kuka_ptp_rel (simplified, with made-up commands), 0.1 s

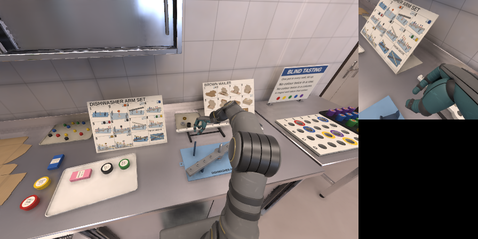R joints 26 21 1 89 47 66 -57, 513 -56 149, -16 39 -91, 92 38 0, 6, tips 13 26 105, 13 52 105, 5 36 63. Torso joints 523. Base. Camera 25 140 625, 78 -16 -61, -20 -98 0

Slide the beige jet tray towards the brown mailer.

PTP_REL {A1 -0.03, A2 -0.06, A3 0.01, A4 0.06, A5 -0.01, A6 -0.04, A7 0.01}
GRIP(5.8)
SET_base({forward 0.1, left 24.1, turn_left -0.04})
